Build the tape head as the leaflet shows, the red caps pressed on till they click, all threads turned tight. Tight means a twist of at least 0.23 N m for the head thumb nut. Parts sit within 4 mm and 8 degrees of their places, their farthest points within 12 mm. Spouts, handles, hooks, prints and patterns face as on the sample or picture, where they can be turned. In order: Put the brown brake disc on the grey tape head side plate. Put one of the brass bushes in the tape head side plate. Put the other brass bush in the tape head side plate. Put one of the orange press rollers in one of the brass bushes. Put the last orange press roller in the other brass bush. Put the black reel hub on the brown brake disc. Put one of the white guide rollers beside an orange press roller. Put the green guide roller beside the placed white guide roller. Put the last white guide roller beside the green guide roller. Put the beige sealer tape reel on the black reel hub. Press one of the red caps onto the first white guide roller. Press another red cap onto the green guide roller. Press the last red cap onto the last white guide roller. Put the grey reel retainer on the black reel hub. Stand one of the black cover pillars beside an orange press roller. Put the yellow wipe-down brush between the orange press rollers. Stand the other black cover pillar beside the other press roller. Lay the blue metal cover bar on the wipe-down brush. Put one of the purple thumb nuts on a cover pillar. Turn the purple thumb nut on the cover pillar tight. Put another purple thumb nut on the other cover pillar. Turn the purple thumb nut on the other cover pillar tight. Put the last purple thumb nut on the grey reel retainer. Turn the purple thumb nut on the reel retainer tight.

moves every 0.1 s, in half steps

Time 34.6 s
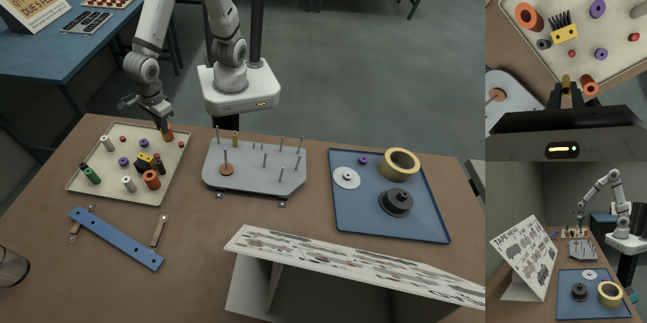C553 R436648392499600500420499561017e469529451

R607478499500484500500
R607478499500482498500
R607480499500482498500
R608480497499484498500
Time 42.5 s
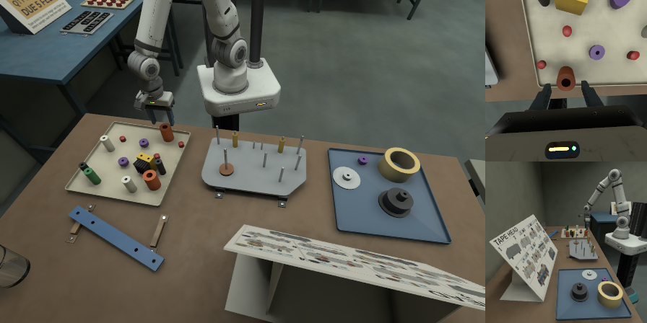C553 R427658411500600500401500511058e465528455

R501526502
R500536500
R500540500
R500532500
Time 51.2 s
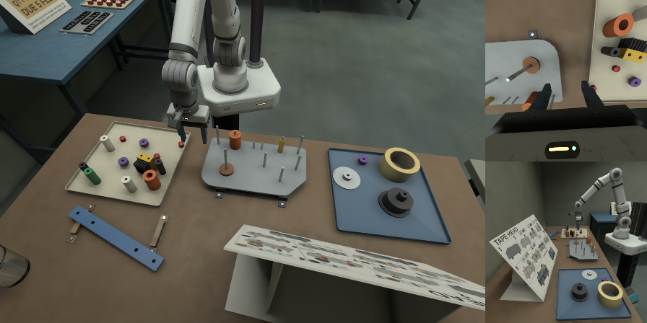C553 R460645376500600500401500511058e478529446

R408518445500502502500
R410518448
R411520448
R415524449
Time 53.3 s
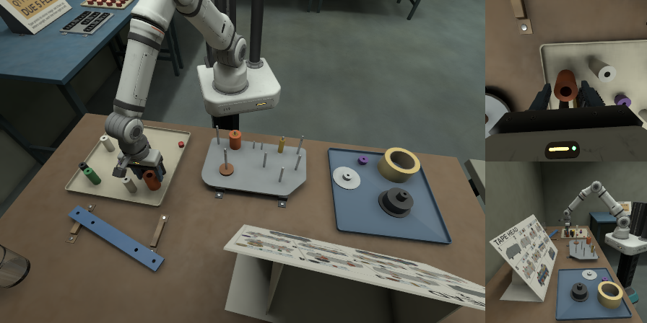C553 R426668356500600500401500512058e457549419

hold
R500498502500500500460
R500500500500500500460
R500500500500500500460
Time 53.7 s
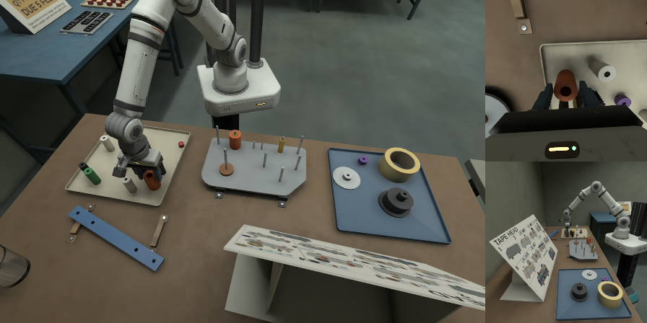C553 R426668356500600500401500512051e456549419

R500500500500500500460
R500498500500500500490
R500498500500500500490
R500500500500500500490
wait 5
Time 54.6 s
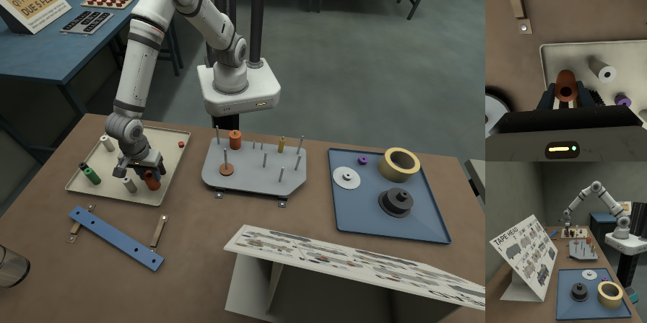C553 R426668356500600500401500512040e456550419

R500482500
R500462500
R500434500
R500412500
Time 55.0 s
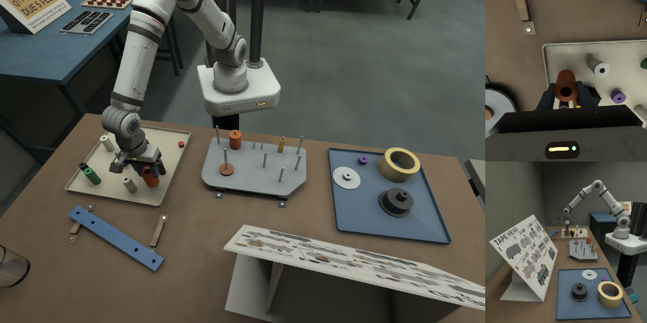C553 R426661356500600500401500512040e458546422

R500396500
R502390500
R512390503500498500500
R527398508500494500500
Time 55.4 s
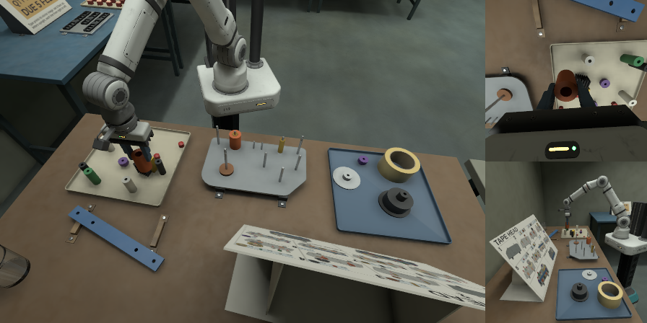C553 R427638356499600500401500512040e463539431

R559426518500490500500
R588456527502486500500
R605480533502484499500
R609494536500482498500
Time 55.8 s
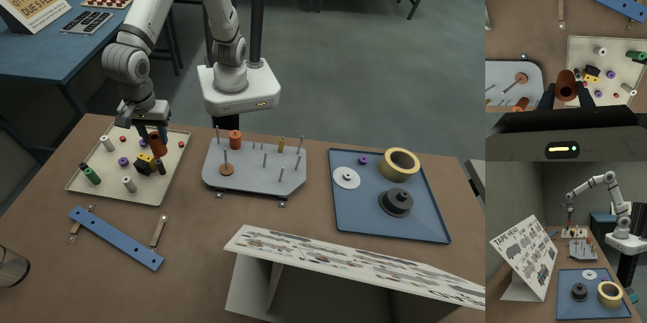C553 R443627361499600500400499502040e472532441

R607502535500482498500
R609502536500482500500
R609502534500484500500
R609504534500484498500
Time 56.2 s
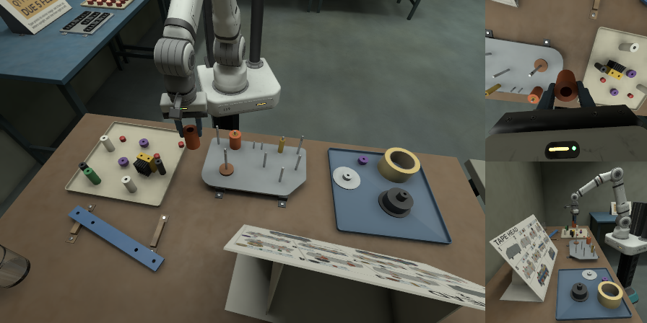C553 R466627368499600500401499490040e481528450

R607504535500482498500
R607504535500482498500
R609502534500482498500
R609502534500484498500
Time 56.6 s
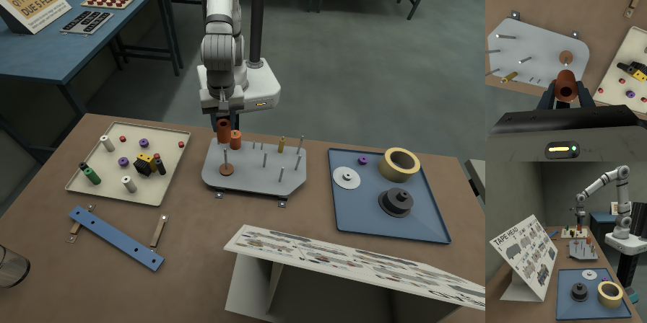C553 R489628376499600500403499477040e487526457

R609504534500484498500
R609504534500482500500
R609506534500482500500
R609508534500482498500
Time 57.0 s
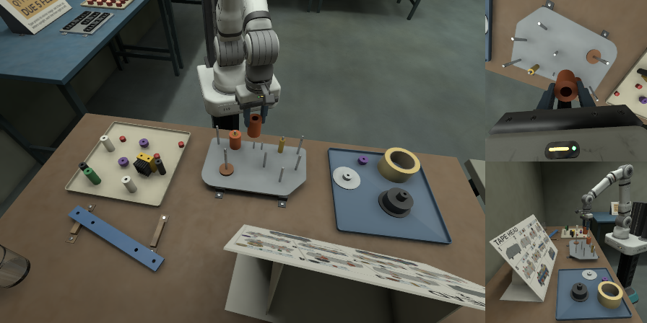C553 R512629383499600500407499464040e492525460

R605514533500484498500
R596520529500486498500
R575532522500488498500
R552538514500492498500
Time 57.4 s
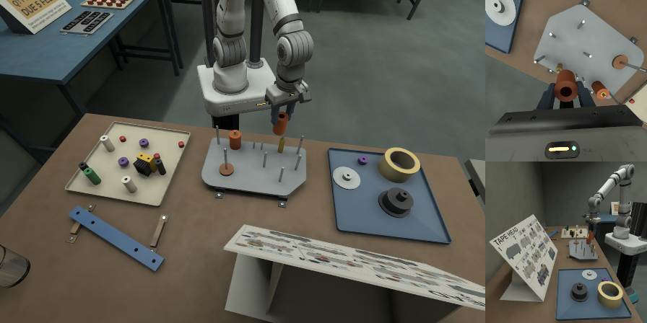C553 R532634389499600500411499454040e497526459

R527536508500496498500
R510528502
hold
R500504500
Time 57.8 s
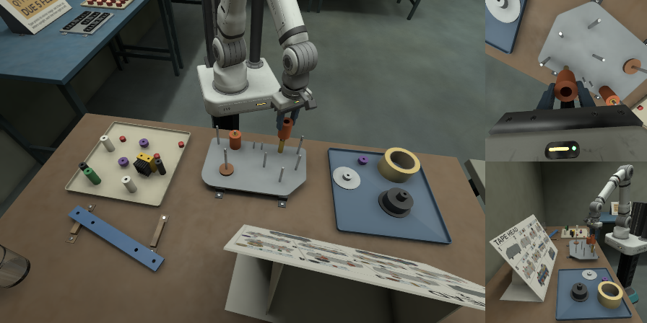C553 R536640390500600500412500453040e500527456

hold
hold
R498510500
R498520500
R500522500
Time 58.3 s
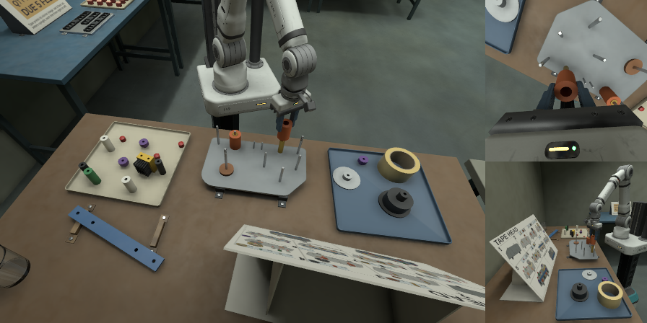C553 R535642390500600500412500453040e500527455

R500518500
R500514502
R500510500
R500508500
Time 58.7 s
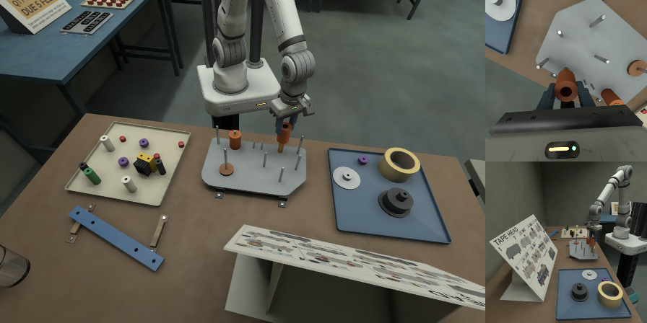C553 R535645390500600500412500453040e501528453

R500508500
hold
hold
hold
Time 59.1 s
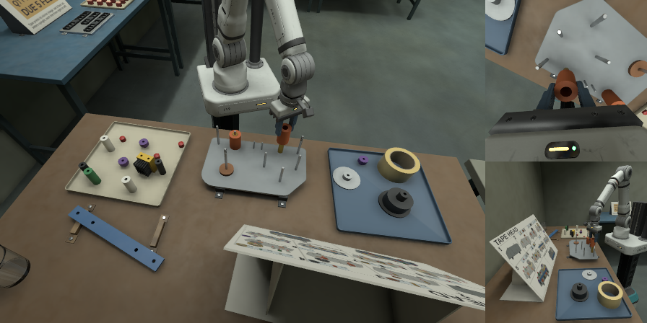C553 R535646390500600500412500453040e502528452

R500510500
R500524500
R500540500
R500548500
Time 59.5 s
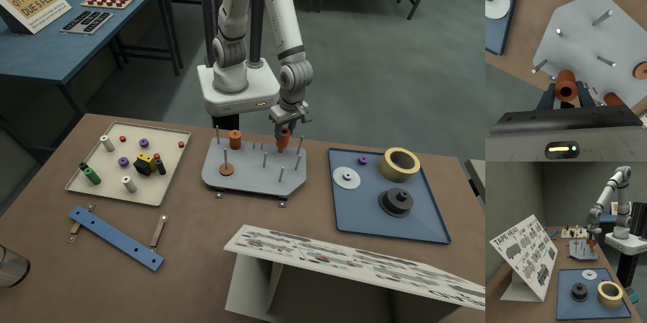C553 R536653390500600500412500453040e503529449

R500548502
R500542502
R500530500
R500520500
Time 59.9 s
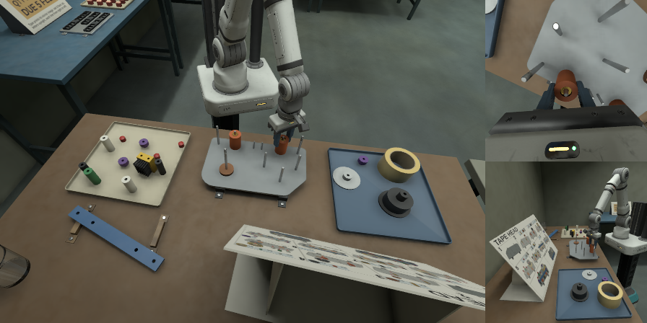C553 R536660390500600500412500453040e506532444

hold
R500502500
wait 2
R500500500500500500510
hold
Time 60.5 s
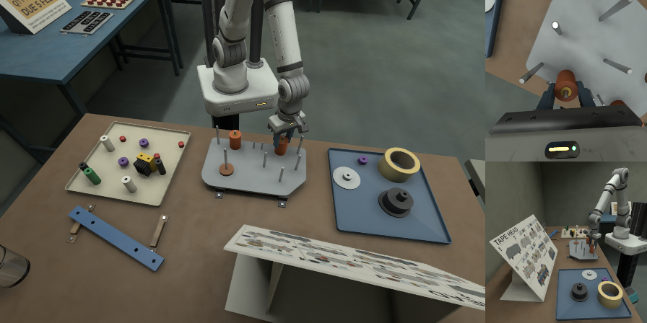C553 R536661390500600500412500453040e507532443

hold
hold
hold
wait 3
R500484500
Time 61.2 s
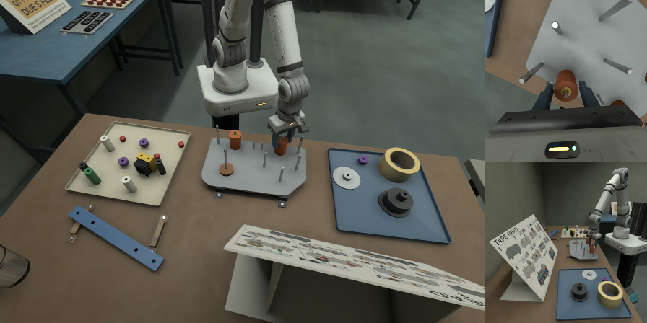C553 R536661390500600500412500453050e507532443

R500466500
R500442500
R505426497
R528426484498498500500
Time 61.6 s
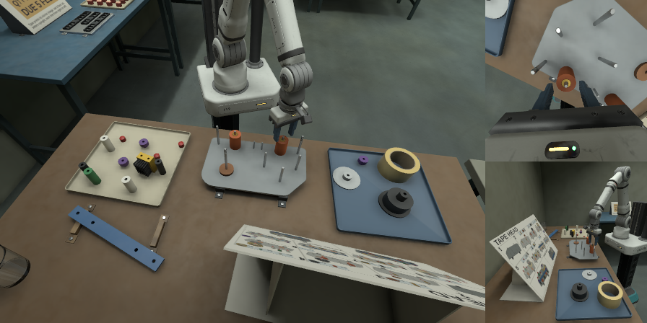C553 R536650390500600500412500453050e503529450

R557438468494498499494
R582464456495498497500
R592486450493498496500
R594502448493498496500
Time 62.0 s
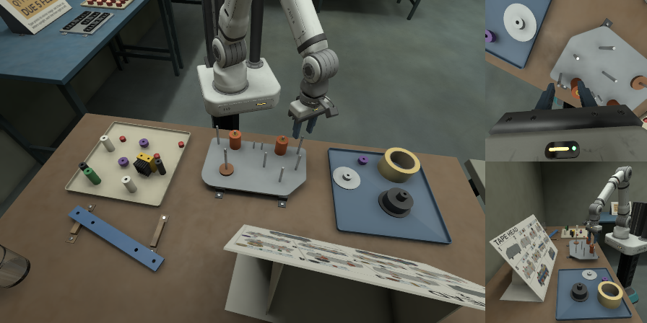C553 R551641382502600496413499452044e508531448

R594508448491498494500
R594512448491496494500
R594512448491496494500
R596510449493498494500
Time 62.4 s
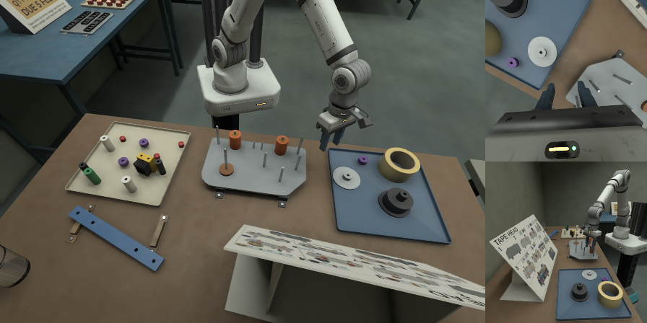C553 R571643370505599490414499450044e519538438

R596510449493498494500
R594512448491498496500
R594512450491498496500
R594510450491496494500
